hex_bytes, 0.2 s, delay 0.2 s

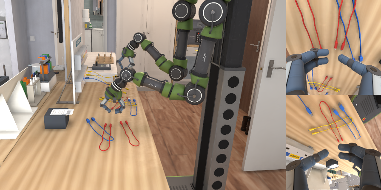R -110 396 1739, -18 94 -29, 84 0 -54, 21, tips 0 -20 130, 12 19 131, -12 19 131. L -137 540 1307, -3 99 12, -100 -2 -9, 21, tips 0 19 129, 12 -18 130, -12 -18 130. Base. Camera 1429, 1 31 95, 100 -5 0

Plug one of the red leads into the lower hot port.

800800800800800800D4D80080080080080080080080080080980286C800800800D5C800800800800800800800800800800800800
